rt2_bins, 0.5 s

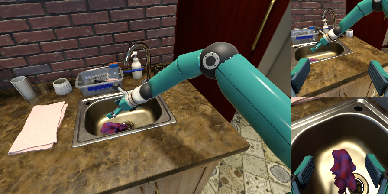R 725 -316 876, 77 23 -59, 28 -96 0, 86. L 392 53 1091, 33 -94 -7, -94 -33 -2, 96. Camera 307 40 1360, 41 -66 -62, -87 -50 -5

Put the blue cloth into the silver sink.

0 84 158 197 130 117 132 5 128 128 128 128 128 128 0
